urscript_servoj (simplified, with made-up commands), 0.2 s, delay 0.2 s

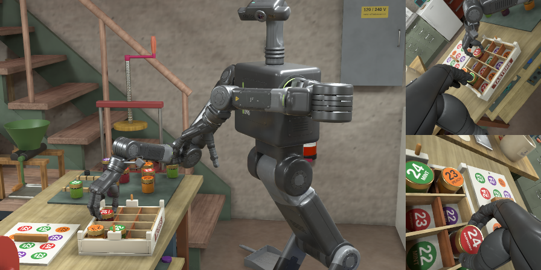R joints 30 16 -26 88 22 -72 7, 549 -144 72, 0 -1 -100, 95 30 0, 44, tips 15 16 124, 23 75 125, 7 76 125, -10 43 56, -22 42 51. L joints 109 65 -104 133 89 -51 15, 347 149 291, 0 0 -100, -57 82 0, 96, tips 15 12 123, 21 -106 124, 4 -106 125, -13 -107 122, -28 -104 102. Torso joints 375. Base. Camera 1010 1564 740, -42 -88 -23, -90 44 -2
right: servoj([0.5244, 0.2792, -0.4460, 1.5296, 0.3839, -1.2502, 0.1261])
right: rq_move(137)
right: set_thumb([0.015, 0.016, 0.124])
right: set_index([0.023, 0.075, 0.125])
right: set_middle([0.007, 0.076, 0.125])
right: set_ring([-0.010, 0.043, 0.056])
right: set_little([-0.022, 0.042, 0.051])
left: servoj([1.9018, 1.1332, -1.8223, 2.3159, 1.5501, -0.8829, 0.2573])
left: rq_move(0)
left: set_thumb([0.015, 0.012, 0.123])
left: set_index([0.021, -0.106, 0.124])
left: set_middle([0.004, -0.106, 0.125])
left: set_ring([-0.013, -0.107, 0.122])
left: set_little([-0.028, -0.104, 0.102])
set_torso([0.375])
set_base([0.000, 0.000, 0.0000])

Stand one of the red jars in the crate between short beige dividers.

right: servoj([0.5251, 0.2784, -0.4465, 1.5278, 0.3829, -1.2483, 0.1261])
right: set_thumb([0.015, 0.015, 0.124])
right: set_index([0.023, 0.076, 0.125])
right: set_middle([0.007, 0.077, 0.125])
right: set_ring([-0.011, 0.043, 0.056])
right: set_little([-0.022, 0.041, 0.051])
